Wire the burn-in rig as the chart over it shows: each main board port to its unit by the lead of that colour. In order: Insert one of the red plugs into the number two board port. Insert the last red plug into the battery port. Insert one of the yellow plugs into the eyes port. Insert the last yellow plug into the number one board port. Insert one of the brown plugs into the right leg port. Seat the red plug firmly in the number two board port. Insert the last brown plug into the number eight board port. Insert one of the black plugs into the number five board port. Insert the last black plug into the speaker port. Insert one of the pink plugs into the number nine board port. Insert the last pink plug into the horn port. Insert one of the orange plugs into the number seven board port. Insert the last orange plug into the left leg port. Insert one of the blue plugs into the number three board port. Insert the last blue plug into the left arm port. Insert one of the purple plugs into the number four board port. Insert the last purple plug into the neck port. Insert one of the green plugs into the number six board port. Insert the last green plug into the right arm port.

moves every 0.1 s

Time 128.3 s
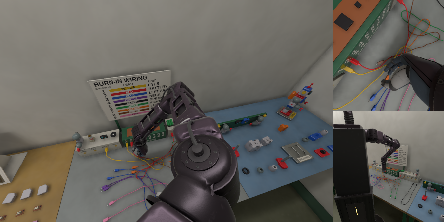C546 R454672332433574490573568510020t512523604i520555605m506556606r492534556l482533550e511576341 E440546

R502498500505480486500
R502498500507476484500
R501498501509474484500
R502499500511473484500
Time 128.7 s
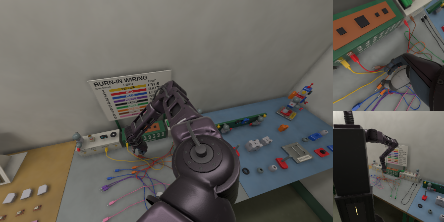C546 R456672332455587480577550540020t513523604i520555605m506556606r492534556l482533550e504575340 E440546

R503499499513473485500
R503499499514473487500e482503495
R504500498515474488500
R504501498516474490500
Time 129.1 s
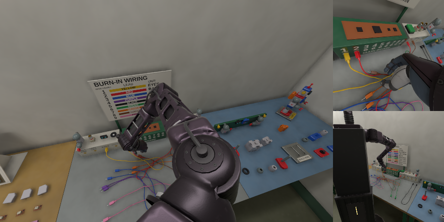C546 R458673332478596485563526573020t512523604i520555605m506556606r492534556l482533550e496576339 E440546

R504503498517473491500
R505508497517473493500
R505518497515478495500
R504525497511484497500
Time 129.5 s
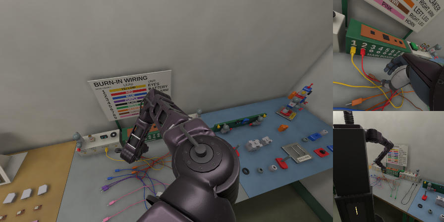C546 R460677332489599500536504593020t512523604i520555605m506556606r492534556l482533550e490580335 E440546

R503519499506491499500
hold
hold
hold
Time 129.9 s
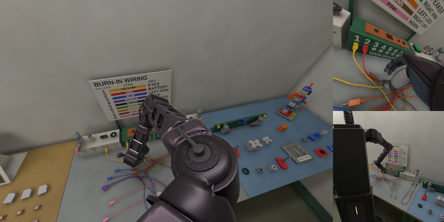C546 R461681332490599503531501595020t512523604i520555605m506556606r492534556l482533550e488584333 E440546

hold
R492508504t500497500i500503500m500503499
R485518509501499500500
R481531512m500502500
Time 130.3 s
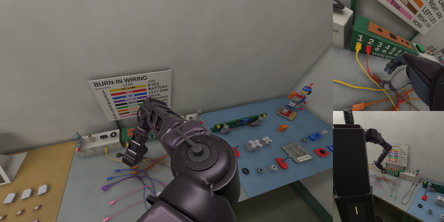C546 R457686335490599503530500595025t512521604i520558605m506558605r492534556l482533550e486586331 E440546

R483537511
R489532507
R497521502
R505509498
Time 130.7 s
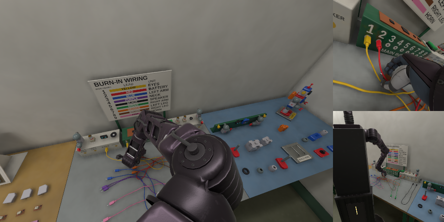C546 R454696338490599503530500595026t513520604i520558605m506559605r492534556l482533550e483595324 E440546

R510503496
R510501496
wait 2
Rm499502501
Rt499499501
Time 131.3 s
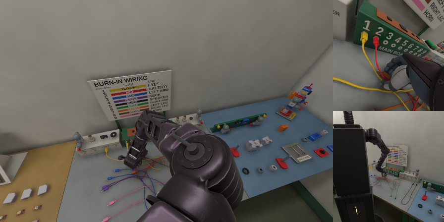C546 R456697337490599504530500595025t513520604i520558605m505558605r492534556l482533550e484596325 E440546

Rt499504500i500496500m500496500
Rt500505500
Rt500506499i500496500m500496500
Rt500504500i500496500m500496500
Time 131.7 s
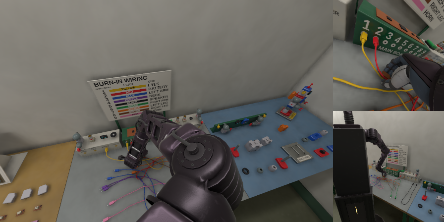C546 R456697337490599504530500595017t513525604i520554605m505554605r492534556l482533550e484596325 E440546

Rt500504500i500496500m500496500
Ri499496500
Rt500504500i499496500m500496500
Rt500505500i499500500m500501501
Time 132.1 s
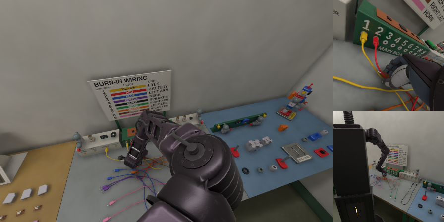C546 R456697337490599504530500595012t513527605i520551606m506551605r492534556l482533550e484596325 E440546

Rt500506500i500501500
Rt500507499
Rt500508499
hold
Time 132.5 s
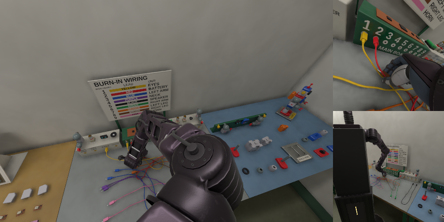C546 R456697337490599504530500595011t512530605i520553606m506553605r492534556l482533550e484596325 E440546

Rt501509497i499495499m500497499r500500499
Rt502516494i499491497m499493497r500500497l501500498
Rt503521491i498488496m499490496
Rl501500498
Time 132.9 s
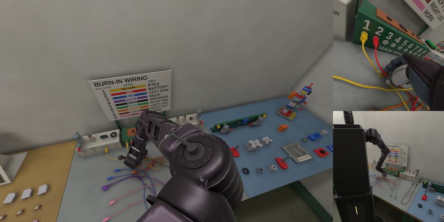C546 R456697337490599504530500595008t512532605i520552605m505552605r492534553l483533548e484596325 E440546

Rr500500498l501500498
Rr500500498
Rr500500498l500500498
Rr500500498l500500498
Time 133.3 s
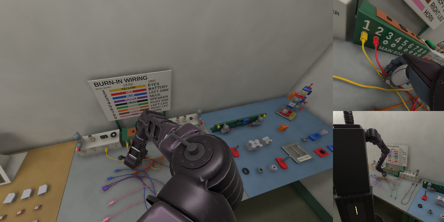C546 R456697337490599504530500595007t512532605i520552605m505552605r492534551l483533546e484596325 E440546

Rr500500498l500500498
Rr500500498
R502500498r500501498l500501499
R505498497
R510492496
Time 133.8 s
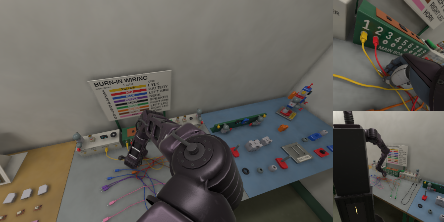C546 R457697337490599504530500595007t512532605i520552605m505552605r492534548l482534544e484596325 E440546

R517479494
R522466493r499501499l500501499
R521457493
R515454495
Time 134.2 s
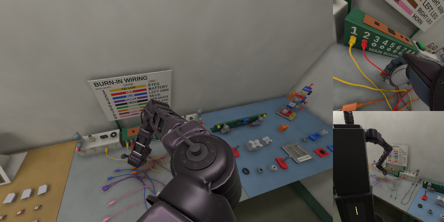C546 R464686334490599504530500595007t514532604i520552606m505552605r491535548l482534543e490587332 E440546

R508457497
R503466498
R501480498
hold
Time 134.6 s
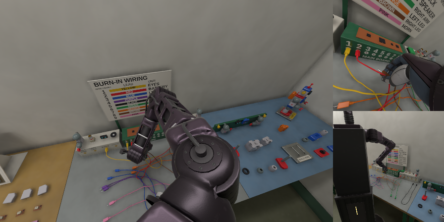C546 R466673334490599503530500595007t515532604i520552606m505551605r491535547l482535543e495579337 E440546

hold
hold
R502503499500505500500
R504508501500510500500
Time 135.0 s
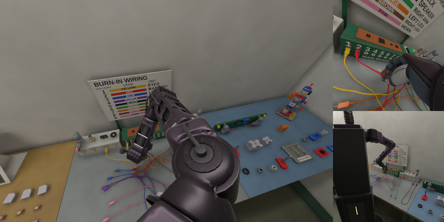C546 R466673334490599504532500595007t515532605i520552606m505551605r491535547l482535543e495579337 E440546

R505513503500516500500
R505516505500519500500
R505519506500522500500
R505520507500522499500
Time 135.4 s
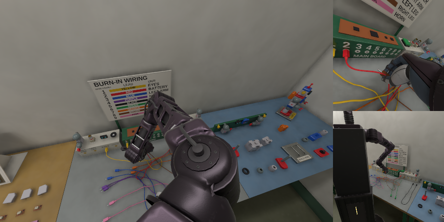C546 R468679336491599506554500584007t514532604i520552606m505551605r491535547l482535543e493584335 E440546

R504522507500522500500
R504525507500521500500
R505529507500520500500
R505530506500517500500
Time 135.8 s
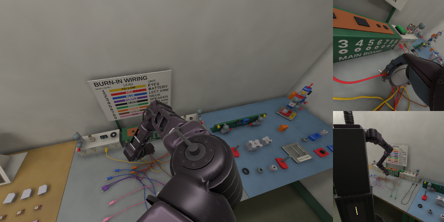C546 R470689339494600508576500565007t514532604i520552606m505551605r491535547l482535543e491591330 E440546

R503525503501511500500
R501516501501505500500
R500507500
hold
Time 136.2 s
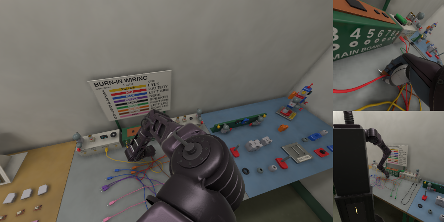C546 R471697341495599509582499557007t514532604i520552606m505551605r491535547l482535543e489598326 E440546

R500500499500500500500
hold
hold
Rt500514494i499492497m500495497
Rt499497499i500504500m500506500r500500503l501499502
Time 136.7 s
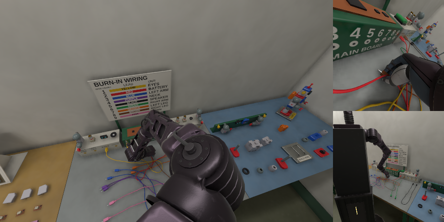C546 R471697341495599509582499557007t514532604i520552606m505551605r491535547l482535543e489598326 E440546

Rt498478501i501518501m500519501r500499507l501499505
R500499499t499471501i501522500m500522501l500499506
Rt499475500i500518499m500518500r500500503l500499504
Rt500488499m500512499r500500502
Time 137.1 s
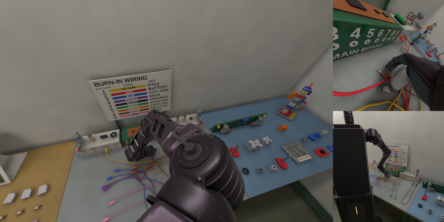C546 R471697340495599509582499557054t513507605i520573606m505573606r491534554l482533549e489598326 E440546

Rm500504499l500500501
Rm501500500
R500497499m500498500
R500493499i500499500
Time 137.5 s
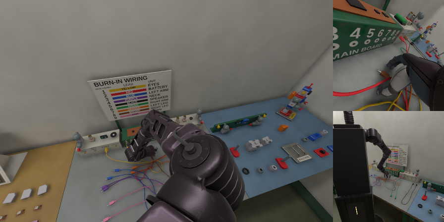C546 R471697340495599509582499557061t513503605i520576605m506576605r491534555l482533550e489598326 E440546

R500486498
R501478496
R501473493
R501472491
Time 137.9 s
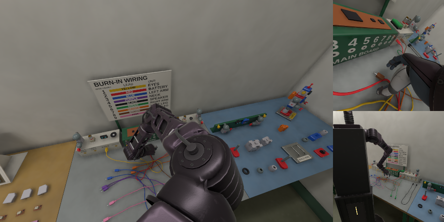C546 R471689339495599509582499557060t513503605i520575605m505576605r491534555l482533550e491592330 E440546

R501475489e500480511
R501479488e494480508
R502486490e493485505
R501493494
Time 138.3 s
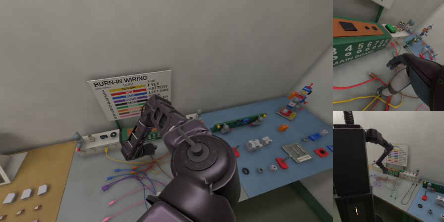C546 R471681335494599509582500557060t513503605i520575605m505576605r491534555l482533550e490585334 E440546

hold
hold
hold
R502501499t500511500i500487500m500488500
